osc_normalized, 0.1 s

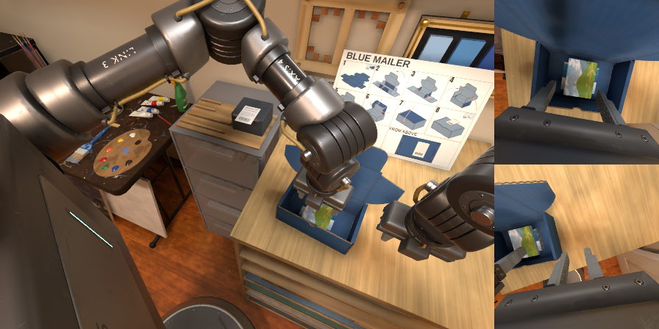R 548 -168 120, 25 8 -96, 31 -95 0, 30. L 524 3 81, 26 8 -96, 26 -96 -1, 75. Base. Camera 205 -134 584, 39 52 -76, 77 -63 -3

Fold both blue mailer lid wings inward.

[0.000, 0.000, 0.000, 0.000, 0.000, 0.000, 0.46, -0.021, 0.065, 0.082, 0.021, 0.050, -0.174, -0.24, 0.000, 0.000, 0.000]
